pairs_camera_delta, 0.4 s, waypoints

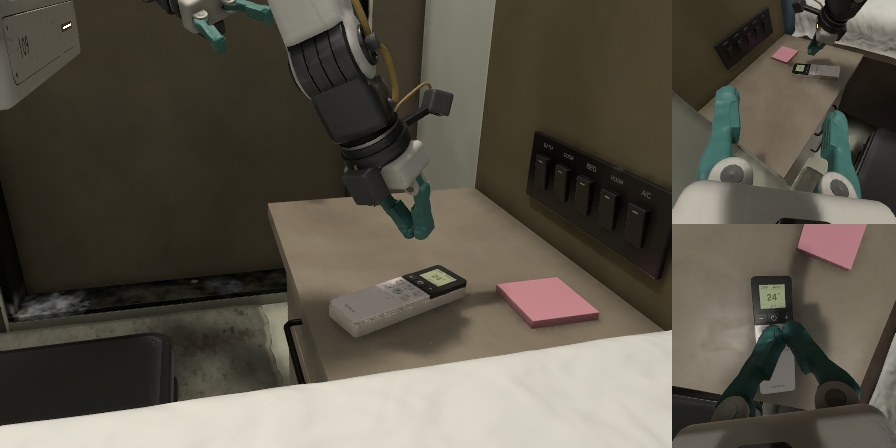R 84 1 599, 45 76 46, 68 5 -73, 0. L -126 -265 774, 74 54 -40, -67 59 -44, 72. Camera 334, 1 -92 -40

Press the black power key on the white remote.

R: position x=+7 y=+16 z=+10 grip=+1 | L: position x=+0 y=+0 z=+0 rotation rx=+0.1 ry=+0.0 rz=+0.0
